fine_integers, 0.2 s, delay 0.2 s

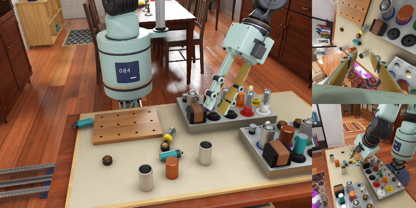R 776 251 180, 24 -48 -85, -23 82 -53, 55. Base. Camera 1453 -40 617, -85 12 -52, 16 99 -3
77645,25051,17975,-4247,28329,-7855,5547,0,0,0

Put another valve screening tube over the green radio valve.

81861,17092,17589,-7684,29956,-6555,5548,3,3,4
